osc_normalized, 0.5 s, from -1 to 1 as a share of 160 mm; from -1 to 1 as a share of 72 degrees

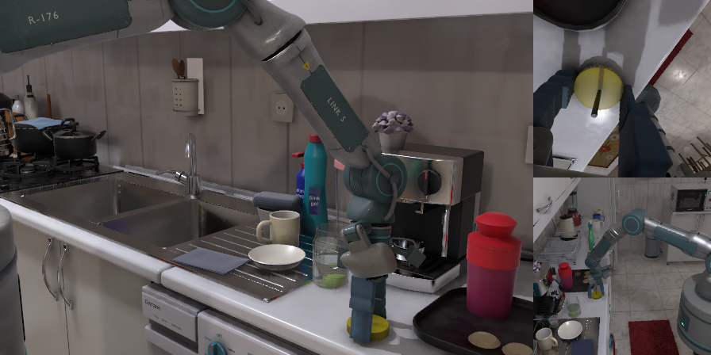R 577 -328 16, -13 -3 -99, -96 -25 14, 68. Camera -115 -745 439, 73 65 -21, 67 -74 0

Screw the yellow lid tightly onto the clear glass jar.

[0.018, 0.025, 0.536, 0.000, 0.000, 0.000, -0.15]
